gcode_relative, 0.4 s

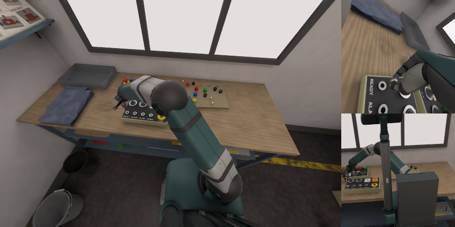R 465 542 130, 0 0 -100, 61 79 0, 2, tips 16 34 124, 16 56 125, 6 45 63. Base. Camera 11 180 747, 57 5 -82, 9 -100 0

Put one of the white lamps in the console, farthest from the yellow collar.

G91 G1 X-1.1 Y0.6 Z-23.7 A0.1 B0.2 C0.2 S0.0
